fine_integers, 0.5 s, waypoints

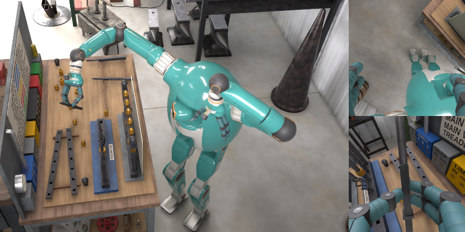R 453 -454 1085, 66 43 -62, 44 -89 -14, 5, tips 0 -12 143, 12 9 146, -12 10 145. L 276 208 1276, 0 0 -100, 0 -100 0, 126, tips 0 75 145, 12 -74 147, -12 -74 147. Base. Camera 1212 689 2446, -55 -39 -73, -63 78 6
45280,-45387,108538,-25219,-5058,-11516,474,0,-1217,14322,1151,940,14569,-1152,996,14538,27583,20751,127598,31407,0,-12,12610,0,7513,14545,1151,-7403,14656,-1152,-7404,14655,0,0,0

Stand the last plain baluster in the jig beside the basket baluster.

43596,-34389,106548,-19310,-6909,-16492,0,0,2487,11620,1152,-2394,12434,-1152,-2221,12538,27590,20768,127545,31410,-5,-18,12610,0,7513,14545,1152,-7403,14656,-1151,-7404,14655,-15,-17,0
